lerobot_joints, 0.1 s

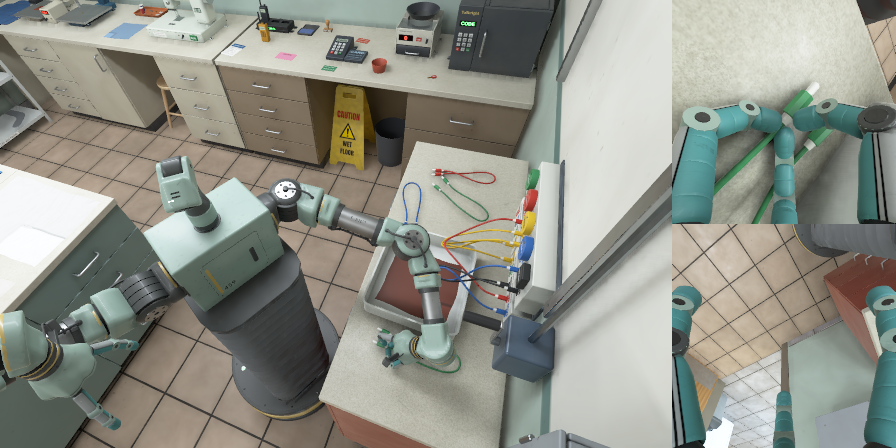R joints 164 69 -107 123 -109 161 117, 218 -346 440, 0 0 -100, 57 82 0, 142, tips 0 -82 147, 71 41 147, -71 41 147. L joints 79 33 -106 69 152 -107 83, 449 219 6, -55 -18 -82, -78 -25 58, 9, tips 0 17 132, 11 -5 133, -8 -5 133. Torso joints 435. Base. Camera 679 -77 1132, -50 35 -79, 66 75 -8
{"right_j1.pos": 163.7, "right_j2.pos": 69.2, "right_j3.pos": -107.1, "right_j4.pos": 123.1, "right_j5.pos": -108.8, "right_j6.pos": 161.2, "right_j7.pos": 116.8, "right_grip.pos": 100, "right_thumb_x.pos": 0.0, "right_thumb_y.pos": -81.8, "right_thumb_z.pos": 146.7, "right_index_x.pos": 70.7, "right_index_y.pos": 40.8, "right_index_z.pos": 146.7, "right_middle_x.pos": -70.7, "right_middle_y.pos": 40.8, "right_middle_z.pos": 146.7, "left_j1.pos": 79.4, "left_j2.pos": 33.3, "left_j3.pos": -106.1, "left_j4.pos": 69.1, "left_j5.pos": 151.8, "left_j6.pos": -107.2, "left_j7.pos": 82.6, "left_grip.pos": 7, "left_thumb_x.pos": 0.0, "left_thumb_y.pos": 17.0, "left_thumb_z.pos": 131.6, "left_index_x.pos": 10.5, "left_index_y.pos": -4.9, "left_index_z.pos": 132.5, "left_middle_x.pos": -8.4, "left_middle_y.pos": -4.6, "left_middle_z.pos": 133.0, "t1.pos": 434.9, "forward.pos": 0.0, "left.pos": 0.0, "turn_left.pos": 0.0}

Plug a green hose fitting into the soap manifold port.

{"right_j1.pos": 163.7, "right_j2.pos": 69.1, "right_j3.pos": -107.1, "right_j4.pos": 123.0, "right_j5.pos": -108.8, "right_j6.pos": 161.2, "right_j7.pos": 116.8, "right_grip.pos": 100, "right_thumb_x.pos": 0.0, "right_thumb_y.pos": -81.8, "right_thumb_z.pos": 146.7, "right_index_x.pos": 70.7, "right_index_y.pos": 40.8, "right_index_z.pos": 146.8, "right_middle_x.pos": -70.7, "right_middle_y.pos": 40.8, "right_middle_z.pos": 146.8, "left_j1.pos": 79.2, "left_j2.pos": 33.7, "left_j3.pos": -106.2, "left_j4.pos": 70.2, "left_j5.pos": 151.2, "left_j6.pos": -106.5, "left_j7.pos": 82.9, "left_grip.pos": 4, "left_thumb_x.pos": 0.0, "left_thumb_y.pos": 16.0, "left_thumb_z.pos": 131.6, "left_index_x.pos": 7.5, "left_index_y.pos": -4.9, "left_index_z.pos": 131.5, "left_middle_x.pos": -6.4, "left_middle_y.pos": -3.6, "left_middle_z.pos": 131.0, "t1.pos": 434.7, "forward.pos": 0.1, "left.pos": 0.0, "turn_left.pos": 0.0}
